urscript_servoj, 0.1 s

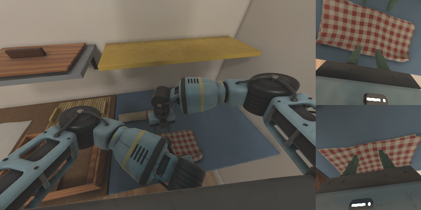R joints 109 19 -104 94 -89 78 -111, 453 -55 56, -12 -2 -99, 10 -99 1, 60. L joints 97 -6 -104 115 -132 103 127, 318 -71 58, 47 5 -88, 9 -100 0, 42. Torso joints 438. Base. Head -6 47. Camera 176 -8 549, 68 -7 -73, -10 -100 0
servoj([1.9017, 0.3310, -1.8079, 1.6391, -1.5477, 1.3628, -1.9435]) # right
rq_move(116) # right
servoj([1.6923, -0.1026, -1.8227, 2.0113, -2.3019, 1.8058, 2.2251]) # left
rq_move(157) # left
set_torso([0.438])
set_base([0.000, 0.000, 0.0000])
set_head([-0.0991, 0.8193])

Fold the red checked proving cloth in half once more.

servoj([1.8970, 0.3317, -1.8102, 1.6373, -1.5496, 1.3593, -1.9446]) # right
servoj([1.7221, -0.1331, -1.8808, 1.9746, -2.3230, 1.7722, 2.2550]) # left
set_torso([0.439])
